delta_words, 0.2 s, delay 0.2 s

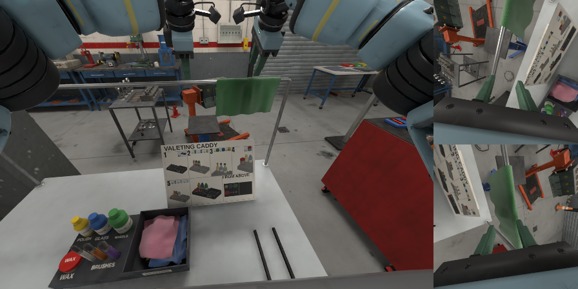R 129 91 546, -7 87 49, -14 -49 86, 45. L -95 92 510, -8 87 49, 14 49 -86, 45. Base. Camera 1455, 0 61 79, 100 0 0

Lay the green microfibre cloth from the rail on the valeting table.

R down 1 away 1 L down 1 away 1 tipaway 0 B508485496
